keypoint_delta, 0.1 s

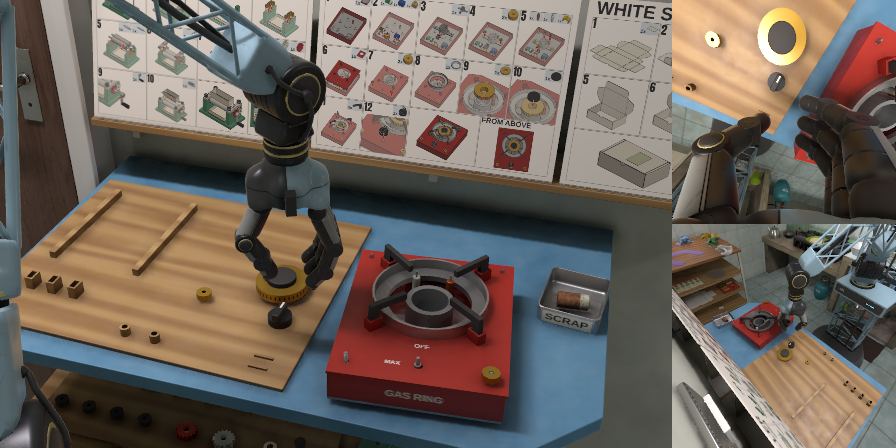R -64 718 997, 1 100 -1, 99 0 12, 36, tips 0 -31 176, 30 28 178, 0 29 178, -30 28 178. Camera 857, 0 55 84, 100 0 0

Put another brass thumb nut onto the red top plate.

R447500532506500473494501528t500500500i500500500m500500500r500500500
